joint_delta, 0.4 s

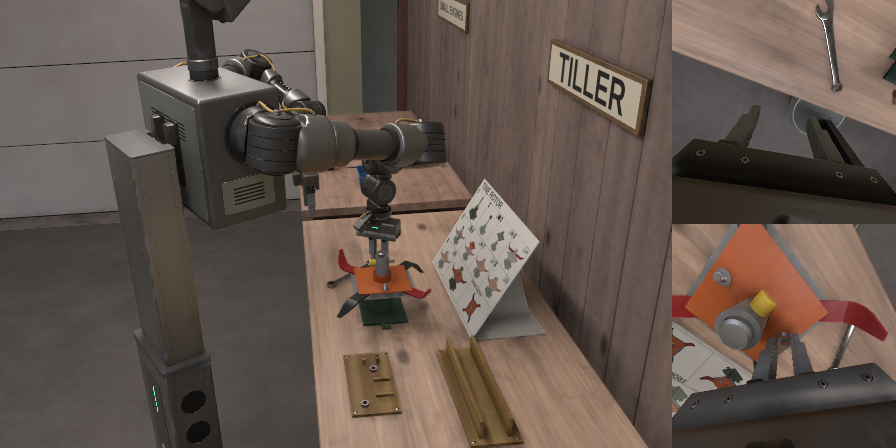R joints 79 4 -113 87 -66 -9 142, 470 -48 959, 0 0 -100, -52 85 0, 19. L joints 90 37 -117 114 -65 -11 -36, 440 261 1021, 0 0 -100, -35 -94 0, 64. Torso joints 940. Base. Camera -485 -1333 1808, 49 77 -42, 83 -55 -4

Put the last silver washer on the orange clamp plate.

R477494491467516492480496 L500499500496501502497500 B500500500
